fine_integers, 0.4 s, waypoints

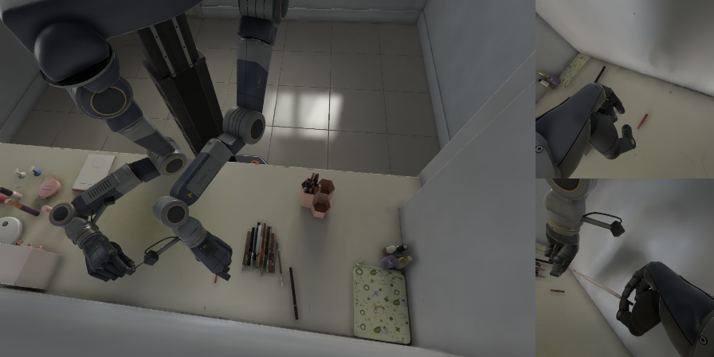R 308 -421 110, 71 21 -67, 68 4 73, 0, tips 18 38 106, 19 52 108, 7 46 63, -10 43 56, -22 42 51. L 418 -253 48, 3 -10 -99, -96 -27 0, 11, tips 17 -29 107, 18 -66 108, 6 -43 74, -10 -40 66, -22 -39 60. Camera 631 -180 841, -39 24 -89, 61 79 -5
30798,-42106,11001,16655,19078,9491,0,1763,3771,10619,1897,5244,10805,672,4559,6252,-998,4310,5573,-2205,4216,5083,41782,-25339,4769,24525,-18549,1239,1073,1708,-2873,10654,1772,-6577,10820,624,-4315,7400,-1005,-4015,6617,-2165,-3935,5959

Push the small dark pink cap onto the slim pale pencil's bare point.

30815,-42007,11011,16659,19078,9490,0,1922,4894,9995,2183,4108,10034,671,4561,6243,-1015,4343,5617,-2171,4166,5109,41890,-25450,4207,24530,-18547,1233,1040,1712,-2866,10654,1772,-6582,10816,617,-4324,7363,-1012,-3998,6661,-2144,-3943,5955
